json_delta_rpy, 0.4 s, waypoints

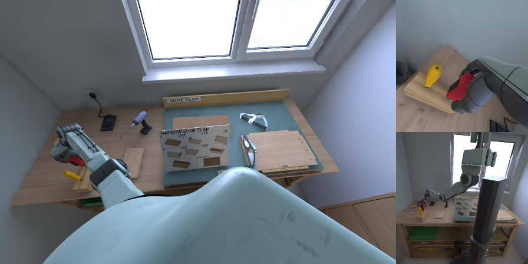R 828 98 170, 1 1 -100, 75 66 1, 69, tips 19 12 148, 31 100 150, 8 101 150, -13 48 78. Base. Head -52 55. Camera 75 -56 933, 35 -45 -82, -79 -62 0

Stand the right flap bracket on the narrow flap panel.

{"arm": {"position": {"x": 0.0, "y": 0.0, "z": 14.8}, "rotation": {"roll": -0.5, "pitch": 0.0, "yaw": 0.5}, "grip": 0.61, "thumb": {"thumb_x": 0.1, "thumb_y": -0.8, "thumb_z": 0.0}, "index": {"index_x": 0.0, "index_y": 0.7, "index_z": 0.0}, "middle": {"middle_x": 0.0, "middle_y": 0.8, "middle_z": 0.0}, "ring": {"ring_x": 0.0, "ring_y": 0.1, "ring_z": 0.4}}, "base": {"forward": -0.3, "left": 0.0, "turn_left": 0.0}, "head": {"pan": 0.3, "tilt": 0.0}}
